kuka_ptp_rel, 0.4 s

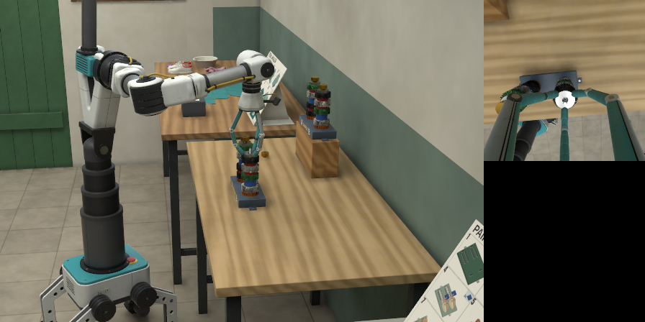R joints 84 109 -71 103 -85 98 -35, 300 -585 176, 0 0 -100, -88 -48 0, 34, tips 0 -20 198, 20 13 199, -22 13 199. Torso joints 302. Base. Camera -896 -2324 917, 52 78 -34, 83 -55 0

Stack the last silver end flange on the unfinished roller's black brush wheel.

PTP_REL {A1 0.00, A2 -0.04, A3 0.35, A4 -0.20, A5 0.04, A6 0.34, A7 -0.13}
GRIP(37.2)
SET_thumb({thumb_x 1.0, thumb_y -15.4, thumb_z 4.2})
SET_index({index_x 24.4, index_y 11.2, index_z 8.1})
SET_middle({middle_x -28.8, middle_y 14.5, middle_z 10.3})
